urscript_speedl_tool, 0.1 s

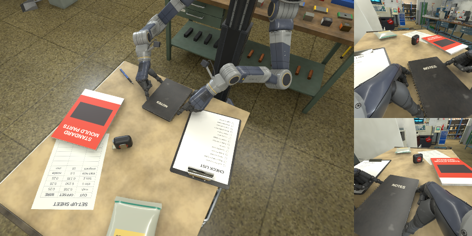R -88 763 672, 52 80 -31, -52 1 -86, 73, tips 8 -13 122, 10 106 123, 6 44 75, -10 40 67, -21 39 59. L 50 763 591, -52 80 31, 50 -1 87, 73, tips 8 13 122, 10 -106 123, 6 -44 75, -10 -40 67, -21 -39 59. Camera 778, 2 83 56, 100 -2 0

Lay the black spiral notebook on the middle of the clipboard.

speedl(in_tool([0.067, -0.002, -0.087, 0.00, 0.00, 0.00]), a=5) # right
rq_move(66) # right
set_thumb([0.000, 0.000, 0.000]) # right
set_index([0.000, 0.000, 0.000]) # right
set_middle([0.000, 0.000, 0.000]) # right
set_ring([0.000, 0.000, 0.000]) # right
set_little([0.000, 0.000, 0.000]) # right
speedl(in_tool([0.070, -0.004, -0.083, 0.00, 0.00, 0.00]), a=5) # left
rq_move(67) # left
set_thumb([0.015, -0.004, 0.003]) # left
set_index([0.000, 0.000, 0.000]) # left
set_middle([0.000, 0.000, 0.000]) # left
set_ring([0.000, 0.000, 0.000]) # left
set_little([0.000, 0.000, 0.000]) # left
